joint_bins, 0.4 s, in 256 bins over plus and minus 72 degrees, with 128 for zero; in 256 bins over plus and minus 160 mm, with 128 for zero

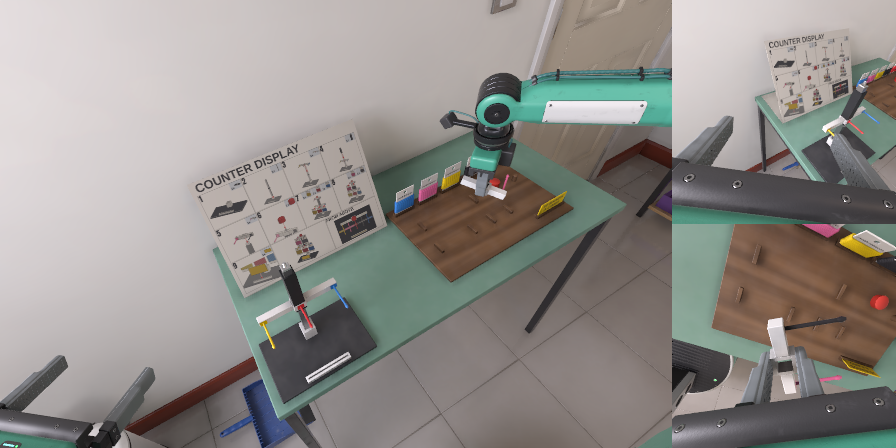R joints 107 51 -107 97 96 -88 8, 610 -321 970, 1 -9 -100, 59 -80 7, 25. L joints 7 47 38 131 -97 83 -12, 479 409 1101, 79 -46 -40, -53 -84 -9, 110. Torso joints 575. Base. Camera 196 164 1515, 64 -21 -74, -42 -90 -11

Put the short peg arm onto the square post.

133 111 133 129 141 128 196 0 128 128 128 128 128 128 128 255 129 128 128 128
